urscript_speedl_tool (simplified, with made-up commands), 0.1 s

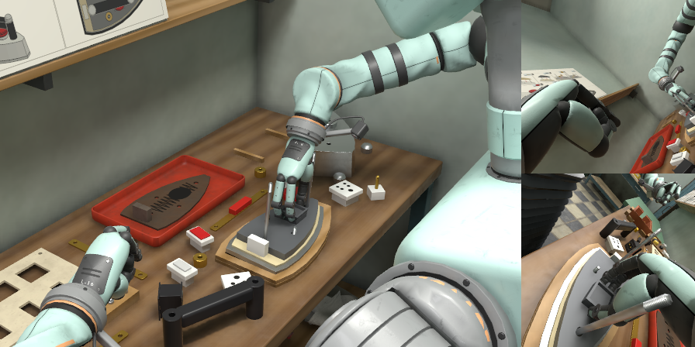R 67 603 962, -1 100 -8, -53 -7 -84, 27, tips 13 17 105, 22 57 105, 5 57 104. L -134 484 665, 18 53 83, -12 85 -51, 0, tips 18 -37 67, 15 -39 104, 5 -37 62. Base. Camera 650, 1 49 87, 100 -3 0

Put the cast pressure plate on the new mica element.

right: speedl(in_tool([-0.001, -0.002, 0.009, 0.03, 0.01, 0.01]), a=5)
right: rq_move(217)
right: set_thumb([-0.014, -0.187, 0.078])
right: set_index([0.020, 0.097, 0.040])
right: set_middle([0.003, 0.052, 0.025])
left: speedl(in_tool([-0.001, 0.002, -0.003, 0.00, 0.00, 0.00]), a=5)
left: rq_move(255)
left: set_thumb([0.000, 0.000, 0.000])
left: set_index([0.000, 0.000, 0.000])
left: set_middle([0.000, 0.000, 0.000])
set_base([0.000, 0.000, 0.00])
